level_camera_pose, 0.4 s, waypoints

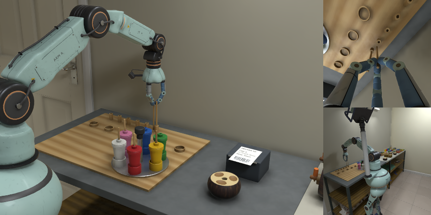R -31 543 1533, 0 100 1, 46 -1 89, 4, tips 0 -8 148, 9 5 148, -10 6 148. Base. Camera 683, 0 35 94, 100 -1 0
R492636633500600501546499589004t500500500i500500500m500500500 B500500500

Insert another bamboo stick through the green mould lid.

R492634633500600501546499589000t500505496i493496495m506496495
